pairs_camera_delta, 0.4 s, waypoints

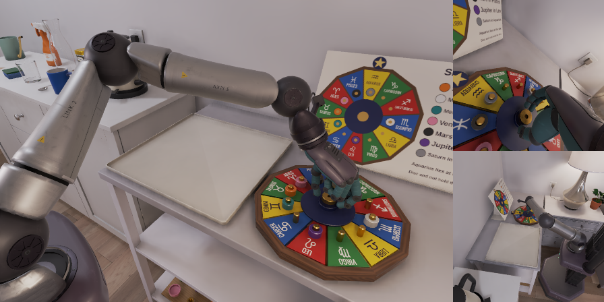R 224 97 575, 0 83 56, 83 31 -46, 37, tips 15 21 125, 24 73 125, 7 72 125, -10 40 64, -22 40 57. Base. Camera 462, -3 -84 -55

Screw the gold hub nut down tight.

position x=-1 y=+1 z=+0 rotation rx=-1.3 ry=-43.2 rz=-30.0 grip=+1 thumb thumb_x=-1 thumb_y=-1 thumb_z=+0 index index_x=+0 index_y=+0 index_z=+0 middle middle_x=+0 middle_y=+0 middle_z=+0 ring ring_x=+0 ring_y=+0 ring_z=+2 little little_x=+0 little_y=+0 little_z=+1 | base forward=+0 left=+0 turn_left=+0.0
